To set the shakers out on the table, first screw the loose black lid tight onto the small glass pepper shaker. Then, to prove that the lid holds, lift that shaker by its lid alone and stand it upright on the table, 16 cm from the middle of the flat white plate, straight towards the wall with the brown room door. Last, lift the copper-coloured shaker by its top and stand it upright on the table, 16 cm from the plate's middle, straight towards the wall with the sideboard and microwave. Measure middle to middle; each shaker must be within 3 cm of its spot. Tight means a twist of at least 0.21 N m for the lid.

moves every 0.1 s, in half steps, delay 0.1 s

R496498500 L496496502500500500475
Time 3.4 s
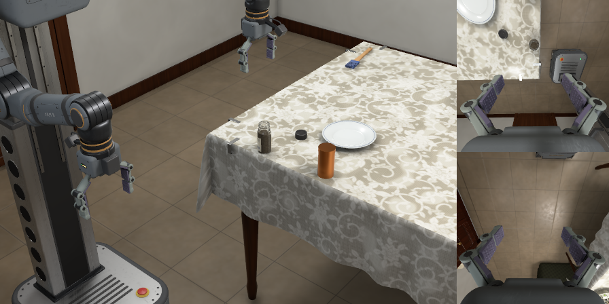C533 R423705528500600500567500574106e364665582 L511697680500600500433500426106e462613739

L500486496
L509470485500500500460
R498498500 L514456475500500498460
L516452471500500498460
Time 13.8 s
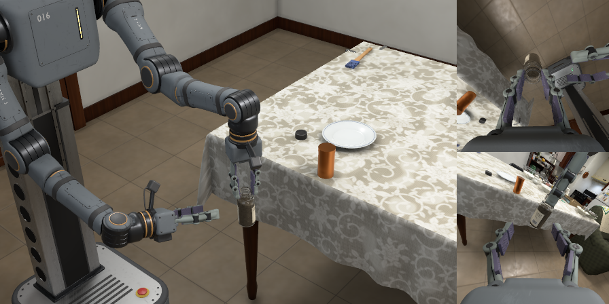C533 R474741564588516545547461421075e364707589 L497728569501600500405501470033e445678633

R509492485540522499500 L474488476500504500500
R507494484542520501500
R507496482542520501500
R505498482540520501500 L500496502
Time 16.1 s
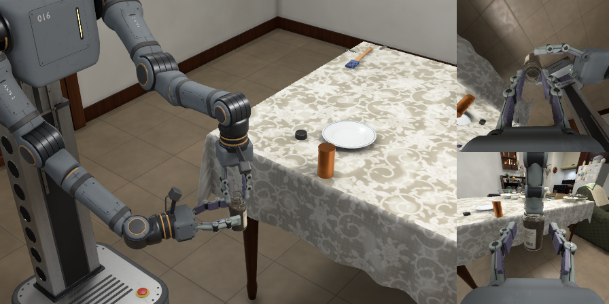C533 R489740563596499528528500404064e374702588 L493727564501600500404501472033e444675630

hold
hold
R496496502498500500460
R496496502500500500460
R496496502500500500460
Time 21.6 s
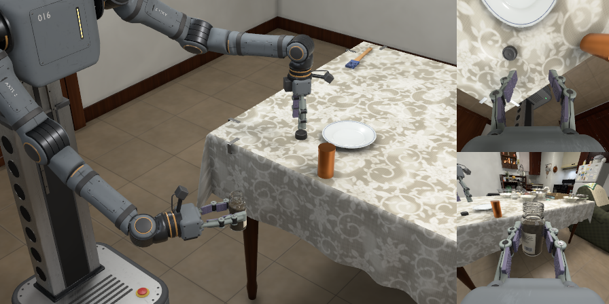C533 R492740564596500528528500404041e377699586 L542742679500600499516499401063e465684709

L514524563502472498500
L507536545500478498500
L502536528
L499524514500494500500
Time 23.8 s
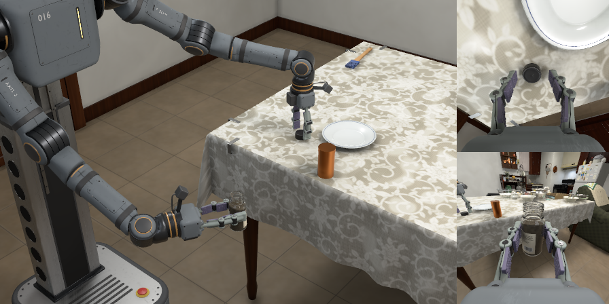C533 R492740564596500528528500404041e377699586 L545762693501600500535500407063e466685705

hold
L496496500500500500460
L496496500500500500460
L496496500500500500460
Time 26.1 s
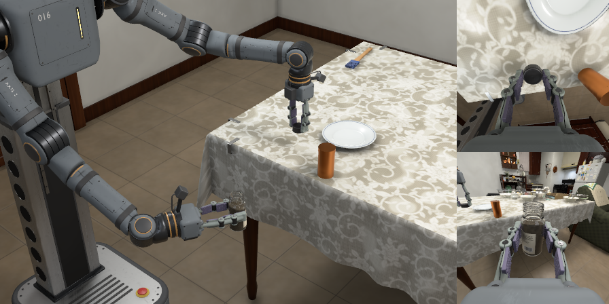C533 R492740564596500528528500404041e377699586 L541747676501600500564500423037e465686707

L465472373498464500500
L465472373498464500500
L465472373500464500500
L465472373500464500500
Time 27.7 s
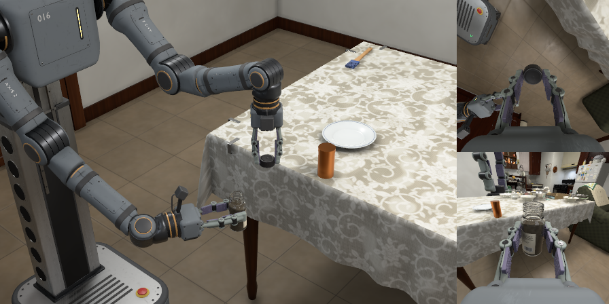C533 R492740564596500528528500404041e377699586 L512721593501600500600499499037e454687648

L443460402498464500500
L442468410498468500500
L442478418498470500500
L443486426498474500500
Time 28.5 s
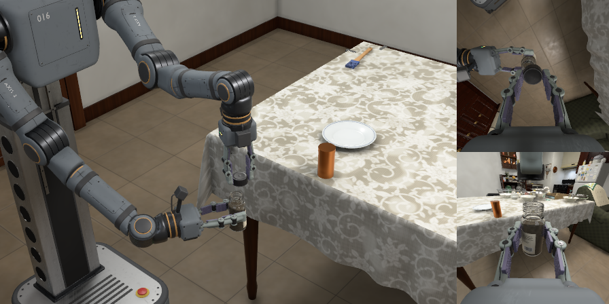C533 R491740564596500528528500404041e377700586 L494715565501600500594499533037e445674630

L492532495
L496522502500500500500
hold
hold
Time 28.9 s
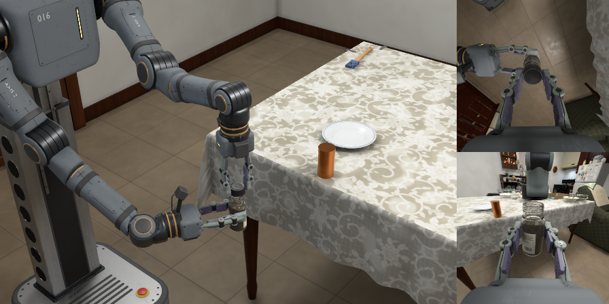C533 R492740564596500528528500404041e377700586 L493720564500600499594500534037e444674629

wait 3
L500498504
L500498506
hold
hold
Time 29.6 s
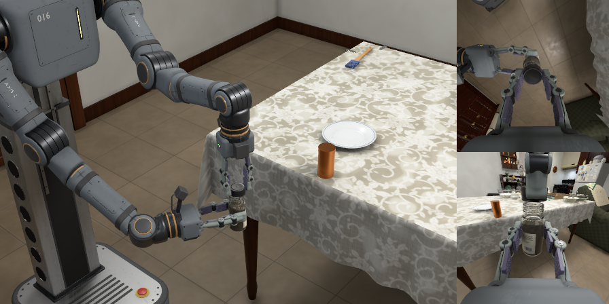C533 R491740564596500528528500404041e377699586 L493721564501600500594500534037e444674629

hold
L496502502
L494506502
L492508501
L494508504
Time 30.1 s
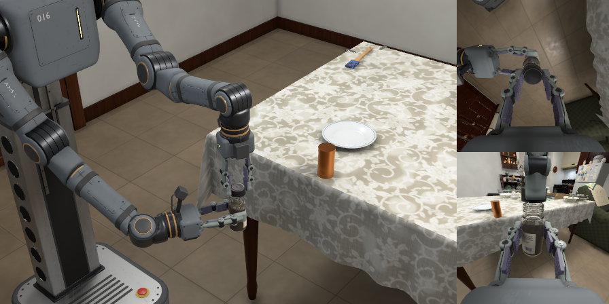C533 R491740564596500528528500404041e377699586 L493721564500600500594500534037e444675629

L496506504
L498506504
hold
hold
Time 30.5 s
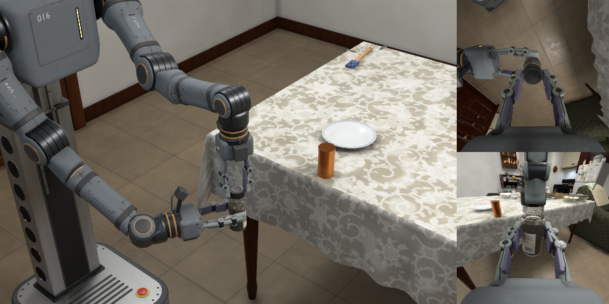C533 R491741564596500528528500404041e377700586 L493722564500600500594500534037e444675630

hold
L498498502
L498494502
hold
hold
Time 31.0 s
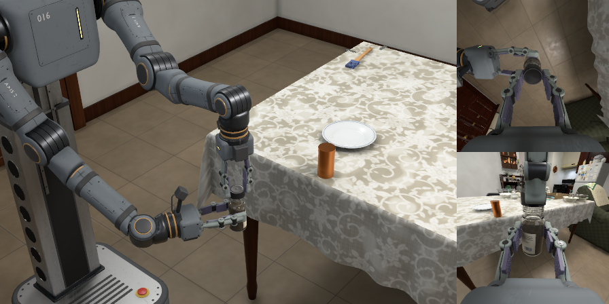C533 R492740564596500528528500404041e377699586 L493722564500600500594500534037e444675630

L498502502
L498504502
L498506502
L498506502
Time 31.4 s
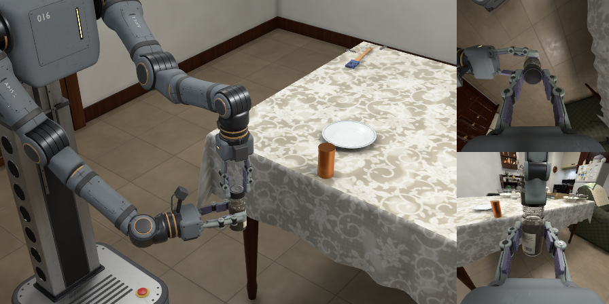C533 R491740564596500528528500404041e377699586 L493722564500600500594500534037e444675629

hold
hold
L498504504
hold
hold
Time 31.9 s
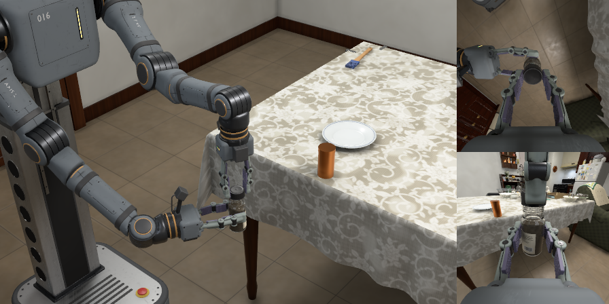C533 R491741564596500528528500404041e377699586 L493723564500600500594500534037e444675629

L498500504
L500496502
L500496502
hold
L498502504
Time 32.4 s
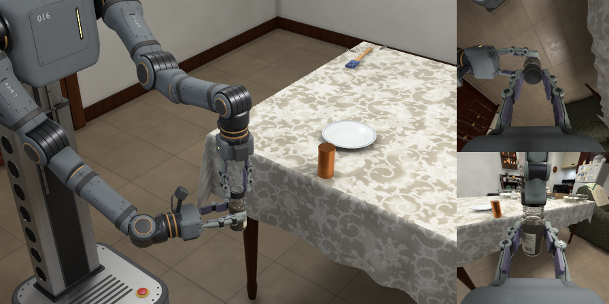C533 R492740564596500528528500404041e377699586 L493722564500600500594500534037e444675629

L498504504
L498508504
L498508502
hold
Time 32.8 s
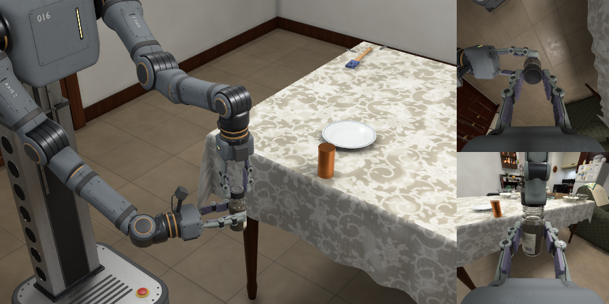C533 R491740564596500528528500404041e377699586 L493722564500600500594500534037e444675630

hold
hold
L498500502
L496496502
hold
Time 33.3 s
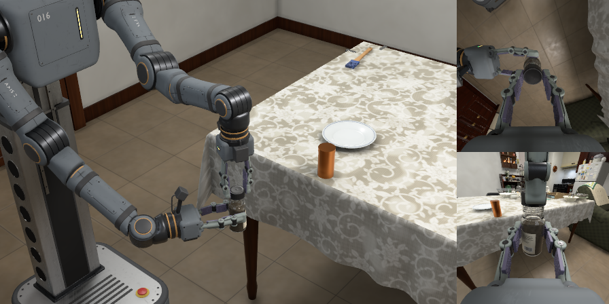C533 R491741564596500528528500404041e377699586 L493723564500600500594500534037e444675629

hold
L498502502
L498506502
L498508502
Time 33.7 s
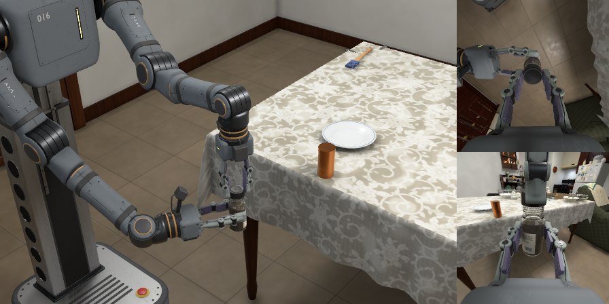C533 R491740564596500528528500404041e377699586 L493722564500600500594500534037e444675629

L498508504
L498508504
hold
hold
L500504502
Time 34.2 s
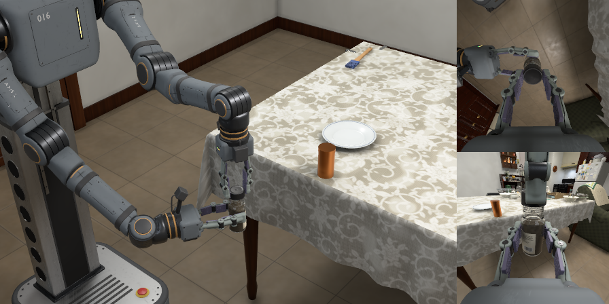C533 R491741564596500528528500404041e377699586 L493723564500600500594500534037e444675630

hold
L502506504
L500508504
L500512504
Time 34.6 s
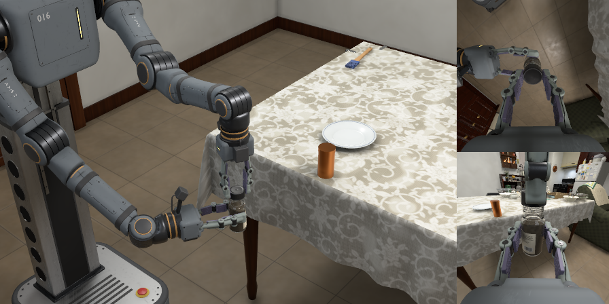C533 R491741564596500528528500404041e377699586 L493723564500600500594500534037e444674629

L500514504
L500514504
hold
L500512504
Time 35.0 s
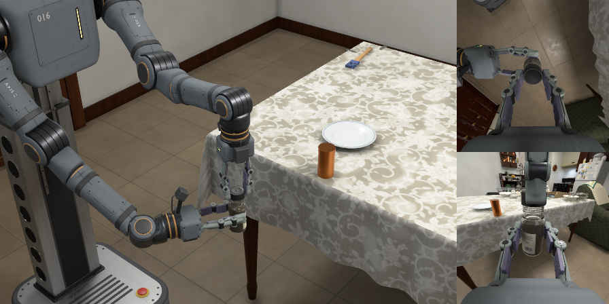C533 R491741564596501528528500404041e377699586 L493723564499600500594501534037e444674630

hold
hold
L498506502
L496502502
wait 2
L498508504
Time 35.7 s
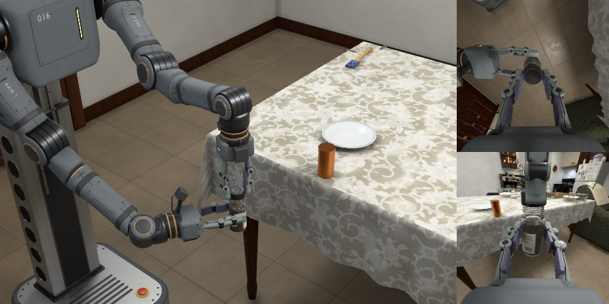C533 R491741564596500528528500404041e377699586 L493723564500600500594500534037e444675629

L498512504
L498514504
L498516502
hold
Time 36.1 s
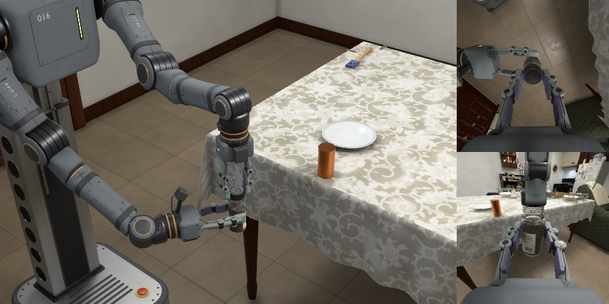C533 R491741564596501528528500404041e377699586 L493723564500600500594500534037e444675630

hold
hold
L500506504
L500502504
hold
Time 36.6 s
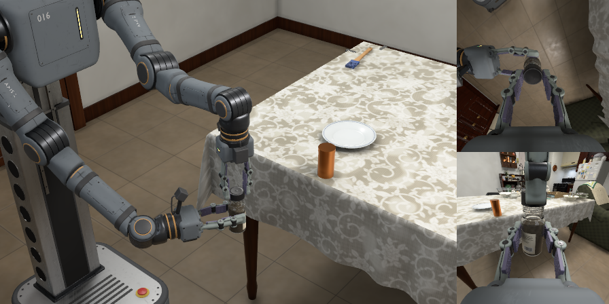C533 R491741564596501528528500404041e377699586 L493723564500600500594500534037e444674629

hold
L498510504
L498512502
L498514504
L498516504
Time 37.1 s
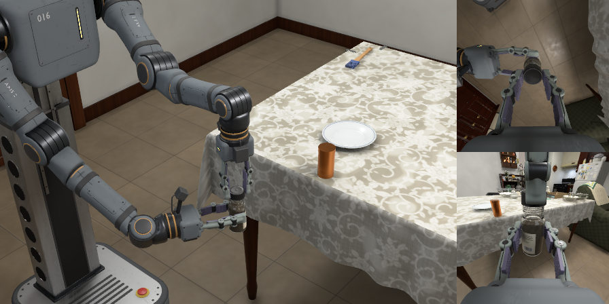C533 R491741564596501528528500404041e377699586 L493723564500600500594500534037e444675629

hold
hold
hold
L498508502
L498504502
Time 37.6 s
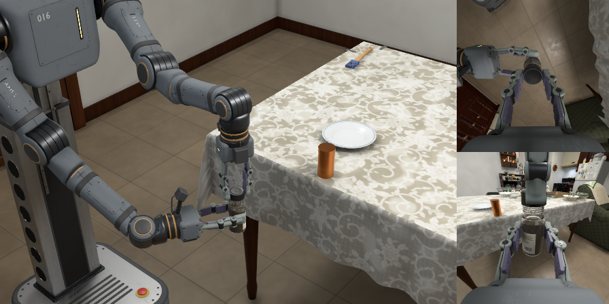C533 R491742564596501528528500404041e377699586 L493723564499600500594501534037e444675630

hold
L498506504
L498510504
L498512504
L498516504
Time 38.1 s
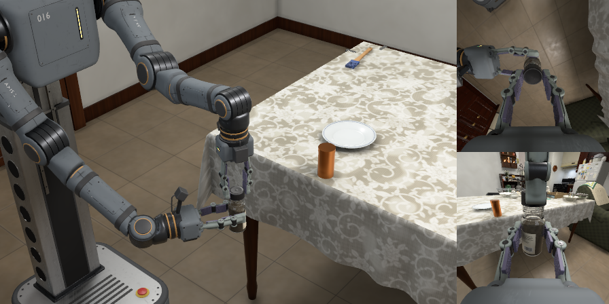C533 R491741564596501528528500404041e377699586 L493723564500600500594500534037e444675629

L498516504
L498516504
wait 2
L498504504
L498494504
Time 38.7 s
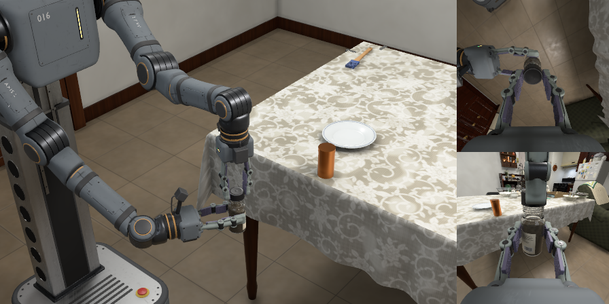C533 R491742564596501528528500404041e377699586 L493724564500600500594501534037e444675630

L498486504
L498484504
hold
L498492502
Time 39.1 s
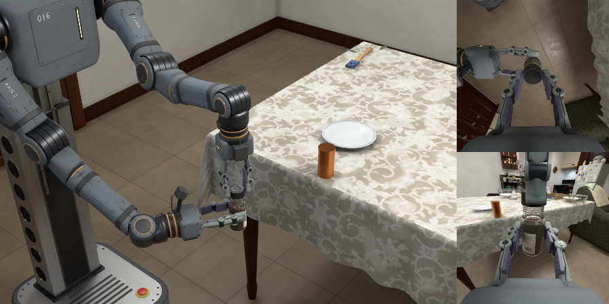C533 R492740564596500528528500404041e377699586 L493722564500600500594500534037e444675630

hold
hold
hold
hold
L496500502
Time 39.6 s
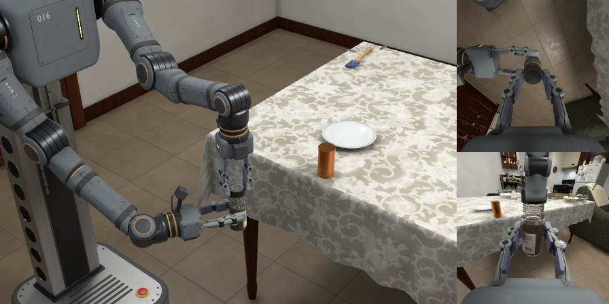C533 R492740564596500528528500404041e377699586 L493721564500600500594500534037e444675629

hold
hold
hold
L498500504
L498502504
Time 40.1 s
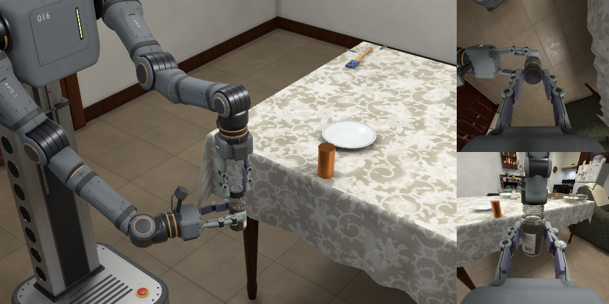C533 R491740564596500528528500404041e377700586 L493721564500600500594500534037e444675629

L498504504
hold
L498504502
L498504502
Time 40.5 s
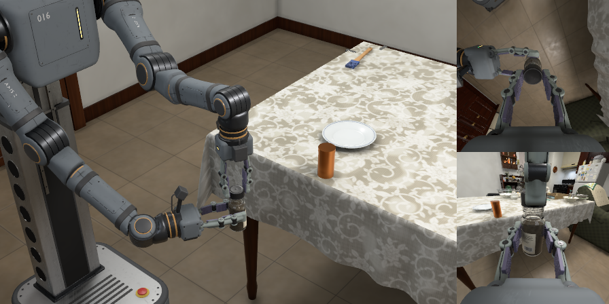C533 R491740564596500528528500404041e377700586 L493722564500600500594500534037e443675629

hold
hold
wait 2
L498502504
L498508504
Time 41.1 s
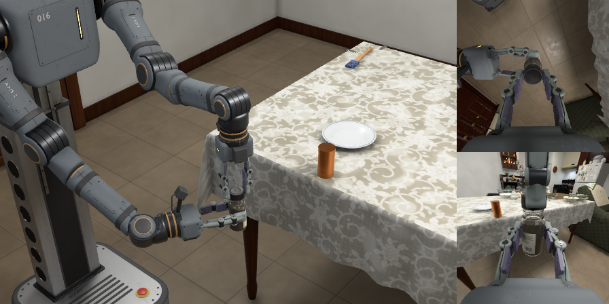C533 R491740564596500528528500404041e377700586 L493723564500600500594500534037e444675630

L498510502
L498508502500506500500
L498504502500544500500
L498500502500588500500
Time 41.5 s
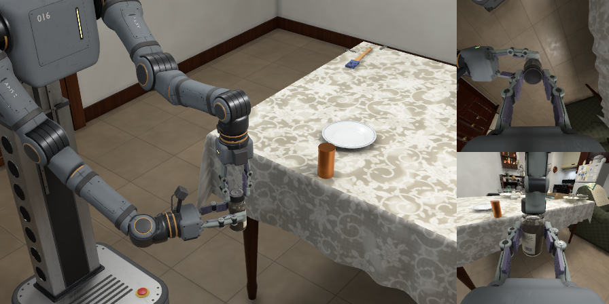C533 R492740564596500528528500404041e377700586 L493725564500600500594500533037e444675630

L498500502500620498500
L498500502500630498500
L498500502500634498500
L498500502500636500500
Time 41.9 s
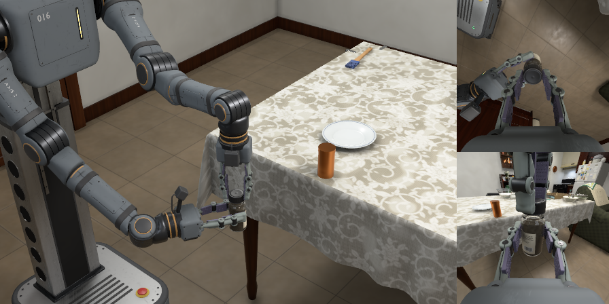C533 R492740564596500528528500404041e377700586 L493725564501600500597500475037e444675630

L498500502500636500500
L498500504500636500500
L498500504500634500500
L498500504500636500500
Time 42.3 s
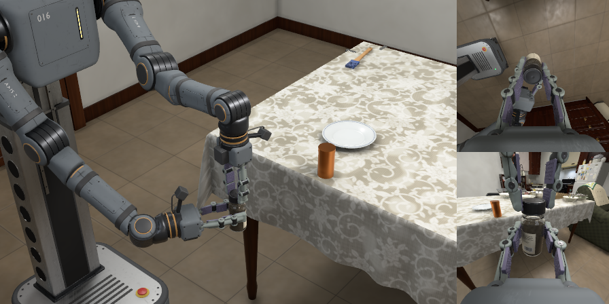C533 R492740564596500528528500404041e377699586 L493725564500600500549500413037e444675630

L498500502500636498500
L498500502500636498500
L498498502500634498500
L498498502500634500500
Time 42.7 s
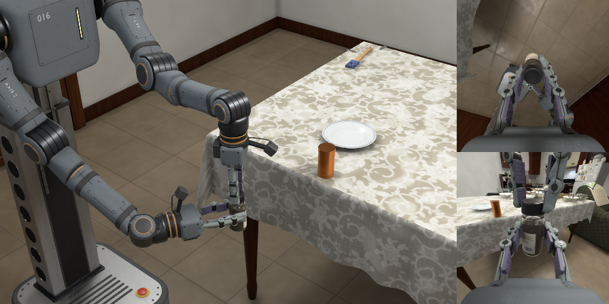C533 R492740564596500528528500404041e377699586 L493726564501600500471500404037e443676630

L498500502500636500500
L498500502500636500500
L498500502500636498500
L498498502500636498500
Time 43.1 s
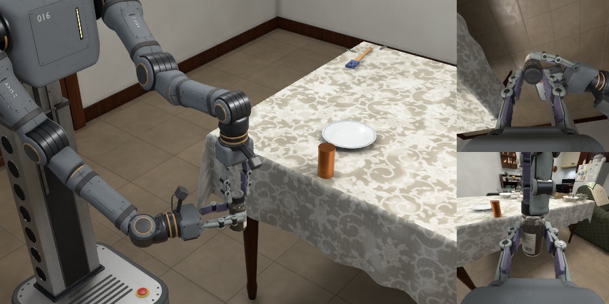C533 R492740564596500528528500404041e377700586 L493726564500600500411500455037e444675630

L498498502500636498500
L498498502500636498500
L498500502500634498500
L498500502500634498500
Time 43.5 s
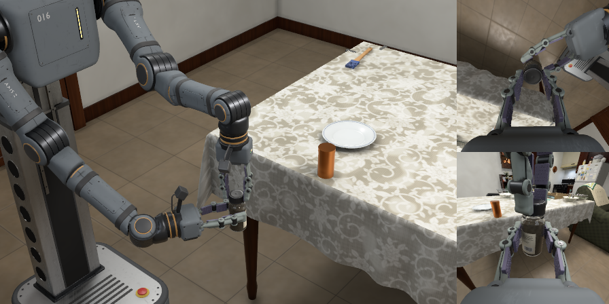C533 R492740564596500528528500404041e377699586 L493726564501600500406501533037e444676630

L498500502500636498500
L498498502500636498500
L498498502500636498500
L498498504500630500500
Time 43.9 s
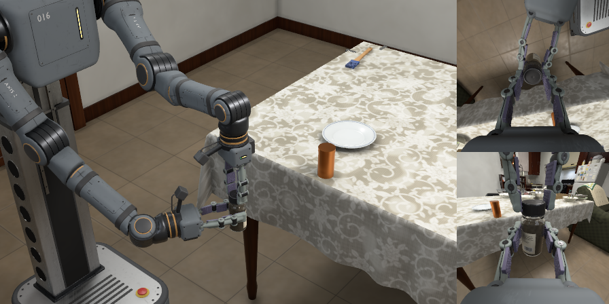C533 R492740564596500527527500404041e377700587 L493726564501600500467500594037e443676630

L498498504500594498500
R496494502500498500460 L500498502500550498500
hold
hold
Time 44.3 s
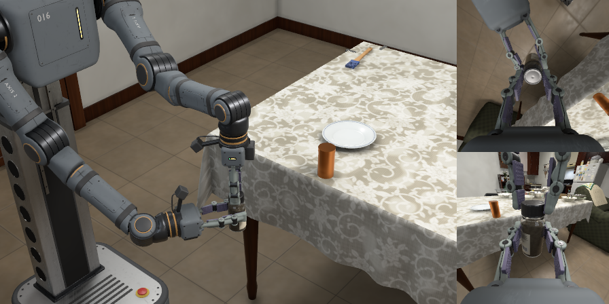C533 R492740564597500526526500403041e377700587 L492726564500600500513500599037e443676630

R494496504500494500500
hold
hold
hold
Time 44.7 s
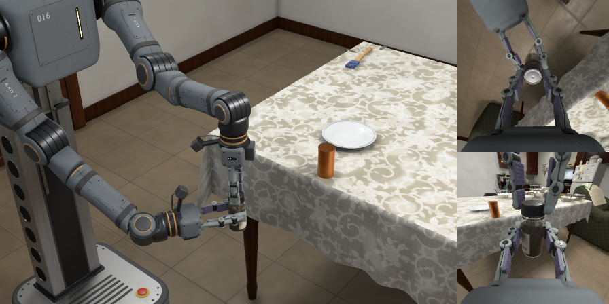C533 R492740564597500525525500403041e377700588 L493726564500600500515500599037e444675630

R494494502500494500539
hold
hold
hold
hold
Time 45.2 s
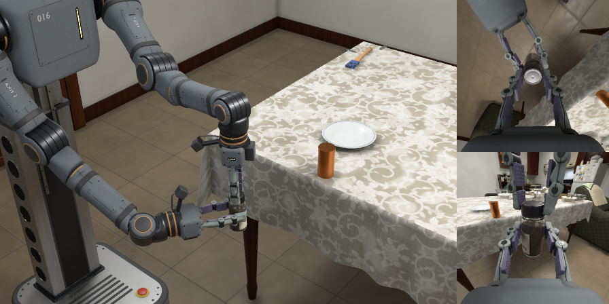C533 R492740564596500527527500404048e377700587 L493726564501600500517500599037e444676630

L496496504500500500500
hold
R498496504
R486496499 L498482504500494500500
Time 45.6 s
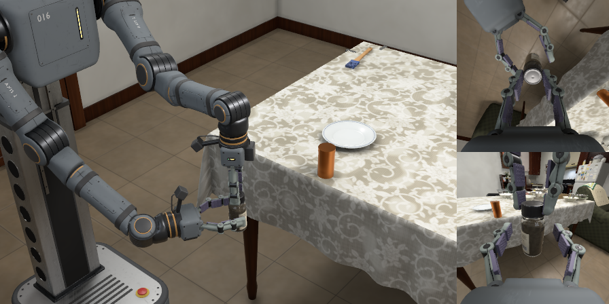C533 R491740564596500528528500404080e377700586 L493726564501600500517500598037e443676630

R464498494 L500456504500486500500
R439498484 L507436515500476500500
R421496478 L520430531500468500500
R414494474 L538446557500462500500
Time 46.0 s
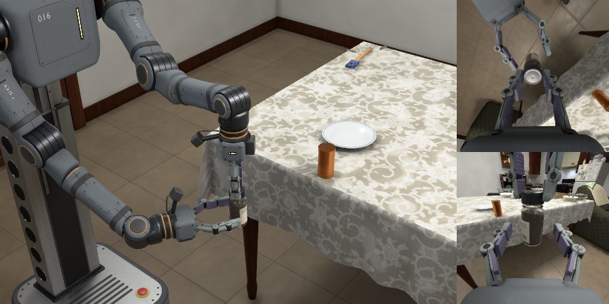C533 R487740562596500528528500404080e372703588 L493721565501600500511500599037e444675630

R412492470 L557470578500460500500
R414492466 L570496595500462502500
R420492464 L575512605500462500500
R428492467 L575520609500464500500
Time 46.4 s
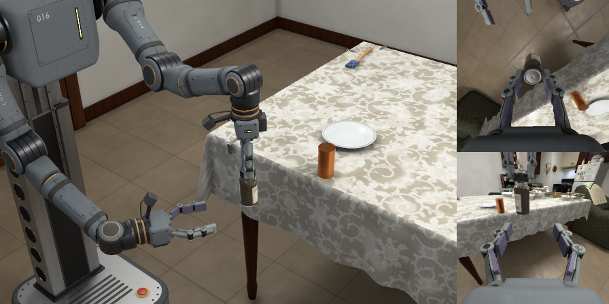C533 R472739557596501528528500404080e360709590 L502714576501600500488500599037e448678635

R436492469 L572522613500464500500
R452492477 L572524613500466500500
L574524613502466500500
L574526613502466498500
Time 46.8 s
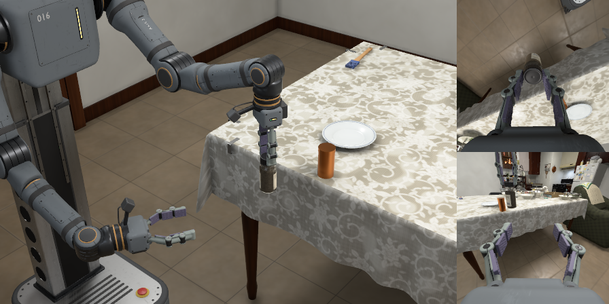C533 R461738551596500528528500404080e351710588 L515718595500600499467501594037e456684647

R498498500 L576526614502466498500
L572526613500466498500
L570524615500466500500
L562518619500468500500
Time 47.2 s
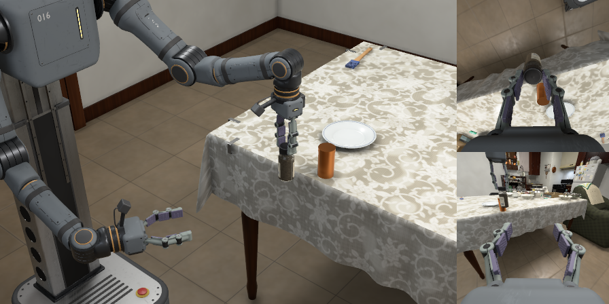C533 R460738550596500528528500404080e350710588 L528724614501600500448500586037e463686660

L551514624500470500500
L539506629500472498500
L529502634500474498500
L523498636502476498500
